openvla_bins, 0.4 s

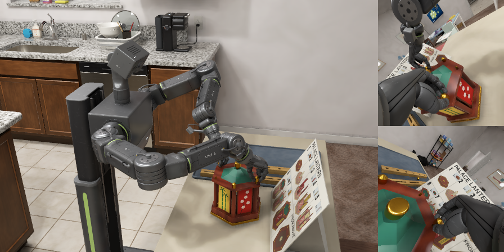R 244 188 1456, 8 89 45, 95 -20 22, 8, tips 12 28 105, 20 49 106, 5 49 106, -8 35 50, -18 34 45. L 119 141 1563, 8 92 38, -60 -26 76, 9, tips 12 -28 104, 20 -49 105, 5 -50 105, -8 -36 48, -18 -35 44. Base. Camera 979, -2 -90 -43

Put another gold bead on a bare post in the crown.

128 128 128 128 128 128 0 128 128 128 128 128 128 128 128 128 128 128 128 128 128 128 128 129 129 128 128 128 0 128 128 128 128 128 128 128 128 128 128 128 128 128 128 128 128 128 128
